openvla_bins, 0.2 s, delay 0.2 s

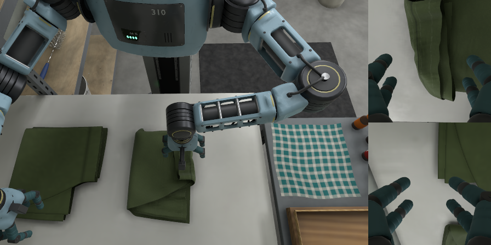R -398 243 593, -1 57 82, 8 -82 57, 50, tips 18 -33 131, 19 33 131, -19 33 131, -19 -33 131. L 0 85 744, 4 41 91, -100 -1 4, 99, tips 18 57 131, 19 -58 131, -19 -58 131, -19 58 131. Base. Camera 790, 0 -41 -91

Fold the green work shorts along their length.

128 128 128 128 128 128 115 128 128 128 128 128 128 128 128 128 128 128 128 125 129 129 126 145 122 226 128 128 128 128 128 128 128 128 128 128 128 128 128 128 128
